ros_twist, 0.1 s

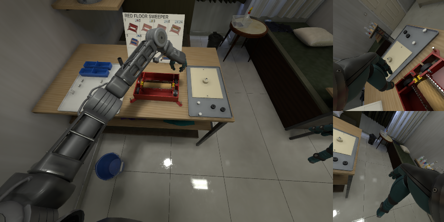R 450 -410 1077, -1 0 -100, 96 -29 -1, 96, tips 15 -12 123, 21 106 124, 4 106 125, -13 107 122. L 752 130 984, 29 6 -95, -23 97 0, 23, tips 15 -28 125, 24 -65 126, 6 -66 126, -10 -40 66. Base. Head 19 61. Camera 222 21 1444, 45 15 -88, 32 -95 0

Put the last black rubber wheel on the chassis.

right_twist: {linear: {x: 0.000, y: 0.000, z: 0.000}, angular: {x: 0.00, y: 0.00, z: 0.00}}
right_gripper: {position: 0.096}
right_thumb: {thumb_x: 0.000, thumb_y: 0.000, thumb_z: 0.000}
right_index: {index_x: 0.000, index_y: 0.000, index_z: 0.000}
right_middle: {middle_x: 0.000, middle_y: 0.000, middle_z: 0.000}
right_ring: {ring_x: 0.000, ring_y: 0.000, ring_z: 0.000}
left_twist: {linear: {x: 0.000, y: 0.000, z: 0.000}, angular: {x: 0.00, y: 0.00, z: 0.00}}
left_gripper: {position: 0.023}
left_thumb: {thumb_x: 0.000, thumb_y: 0.000, thumb_z: 0.000}
left_index: {index_x: 0.000, index_y: 0.000, index_z: 0.000}
left_middle: {middle_x: 0.000, middle_y: 0.000, middle_z: 0.000}
left_ring: {ring_x: 0.000, ring_y: 0.000, ring_z: 0.000}
cmd_vel: {linear: {x: -0.005, y: 0.013}, angular: {z: -0.02}}
head: {pan: 0.00, tilt: 0.00}
